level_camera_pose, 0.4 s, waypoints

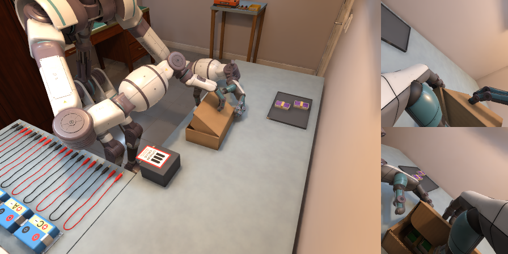R 82 621 852, 18 98 -9, 96 -20 -21, 67, tips 21 15 153, 30 103 155, 6 102 155. L 169 665 928, -66 16 -74, -75 -25 62, 119, tips 21 14 152, 30 -120 156, 6 -131 155. Base. Camera 1582, -1 66 75, 100 1 0
R520655463518598491596480479067t500500500i500500500m500500500 L542666482434516426425475562119t500500500i500500500m500500500 B500500500

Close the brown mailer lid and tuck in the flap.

R517660465520597490595478479055t500503500i499496500 L542666482434516426425475562117i500501500
